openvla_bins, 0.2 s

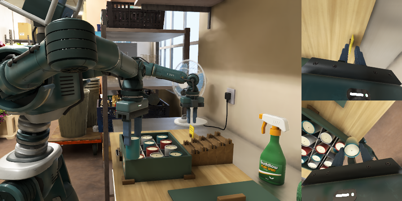R -55 118 783, -1 99 16, -48 13 -86, 45. L 207 102 1300, 0 99 17, 98 -3 18, 19. Base. Camera 407, 1 -99 -16

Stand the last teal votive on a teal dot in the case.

127 118 165 129 123 126 87 128 128 128 128 128 128 44 128 128 128
